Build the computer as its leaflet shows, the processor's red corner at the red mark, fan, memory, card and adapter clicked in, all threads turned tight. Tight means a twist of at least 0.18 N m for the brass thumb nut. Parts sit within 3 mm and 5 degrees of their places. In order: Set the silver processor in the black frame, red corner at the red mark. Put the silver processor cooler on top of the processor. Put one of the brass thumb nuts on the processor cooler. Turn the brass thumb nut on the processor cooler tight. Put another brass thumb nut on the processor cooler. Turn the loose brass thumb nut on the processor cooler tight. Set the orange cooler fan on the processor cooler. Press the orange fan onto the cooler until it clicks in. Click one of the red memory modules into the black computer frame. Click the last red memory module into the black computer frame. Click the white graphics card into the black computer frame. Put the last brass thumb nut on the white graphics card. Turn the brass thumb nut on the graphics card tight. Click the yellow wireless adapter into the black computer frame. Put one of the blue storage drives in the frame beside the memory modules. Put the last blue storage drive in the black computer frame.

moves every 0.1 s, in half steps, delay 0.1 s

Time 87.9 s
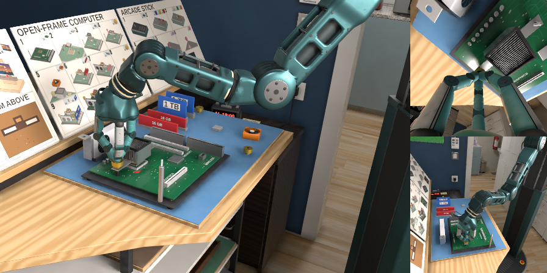C525 R461617481498600499596501472000t500492652i506504652m493504652e542571486

R503528499500616496500
R504528497500618496500t500517491i479488486
R502528496500614496500i478488486
R502528496500606496500
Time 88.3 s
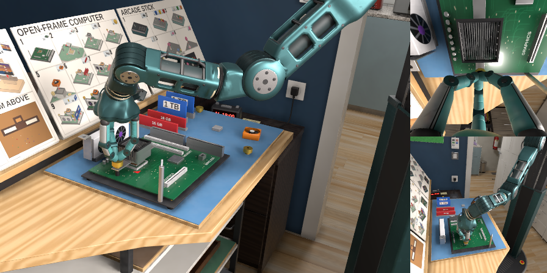C525 R461617481499600499544500410000t500493652i506503652m495503652e533564480

R500522496500590496500
R500508496502554496500
R500496496
R500494496
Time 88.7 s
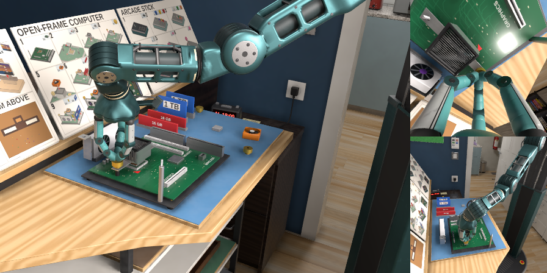C525 R461617481500600500485500401000t500493652i506503652m494503652e522551478

R503494499t500517490
R504494502500502500500
hold
hold
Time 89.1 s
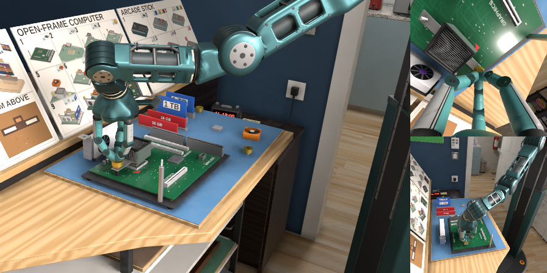C525 R461616481500600500484500401000t500493652i506503653m494503653e522551478

hold
R498502499500454500500
R501502498500408500500t500515492i481489487m519489487
R504500500500388500500t500507496i490494494m510494494
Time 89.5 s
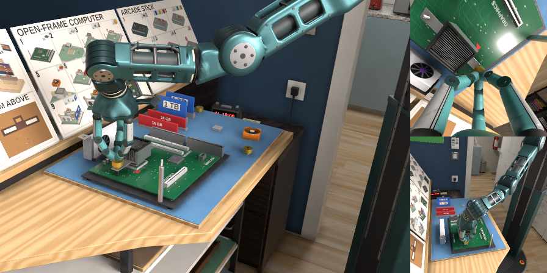C525 R461616481500600499496499400000t500493652i506503653m494503653e524554478

R504498502499388502500t500503498i495497497m505497497
R501500503499388502500i496497497m505497497
R501502503500388500500m505497497
R500502500500386500500t500504498
